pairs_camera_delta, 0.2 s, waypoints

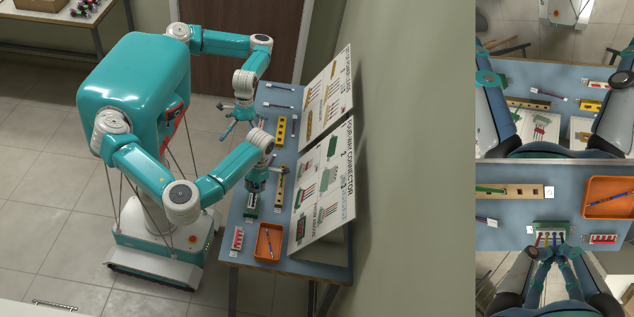R 55 99 1300, -4 68 73, -81 40 -42, 0, tips 0 -6 122, 6 0 123, 0 6 123, -6 0 123. L 25 -94 1458, 1 77 64, -61 -50 61, 126, tips 0 105 99, 104 0 100, 0 -104 100, -104 0 100. Base. Camera 1136, 3 -68 -73

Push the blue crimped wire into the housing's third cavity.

R: position x=+0 y=+0 z=+0 thumb thumb_x=+0 thumb_y=-8 thumb_z=+3 index index_x=+9 index_y=+0 index_z=+3 middle middle_x=+0 middle_y=+1 middle_z=+0 ring ring_x=-9 ring_y=+0 ring_z=+4 | L: position x=+0 y=+0 z=+0 thumb thumb_x=+0 thumb_y=+0 thumb_z=+0 index index_x=+1 index_y=+0 index_z=-2 middle middle_x=+0 middle_y=-2 middle_z=-2 ring ring_x=-1 ring_y=+0 ring_z=-2
